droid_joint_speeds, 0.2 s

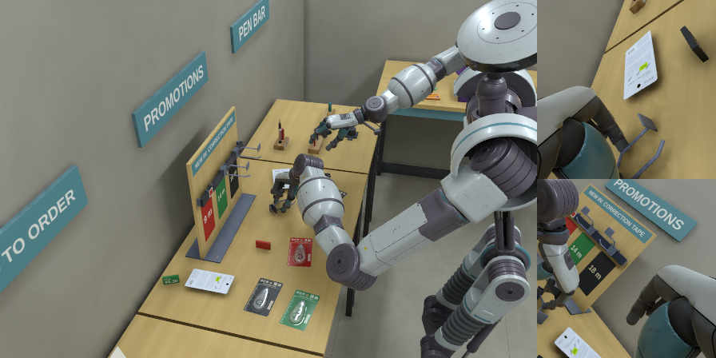R joints 79 90 -97 125 -33 -16 100, 583 -373 173, 56 11 -82, 71 45 54, 41, tips 21 15 153, 21 100 155, 9 55 93. L joints 54 12 -62 93 15 -71 13, 692 -142 21, 24 23 -94, -70 71 -1, 24, tips 21 -26 153, 22 -87 155, 9 -55 87. Torso joints 545. Base. Camera 247 1332 1183, 26 -79 -56, -96 -29 -4

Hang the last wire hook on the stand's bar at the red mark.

[0.00, 0.00, 0.00, 0.01, 0.00, 0.00, -0.01, 0.65, 0.000, 0.000, 0.000, 0.000, 0.000, 0.000, 0.000, 0.000, 0.000, 0.05, 0.05, 0.08, 0.20, 0.11, -0.12, -0.04, 0.92, 0.000, 0.000, 0.000, 0.000, 0.000, 0.000, 0.000, 0.000, -0.012, 0.000, 0.000, 0.000, 0.00]
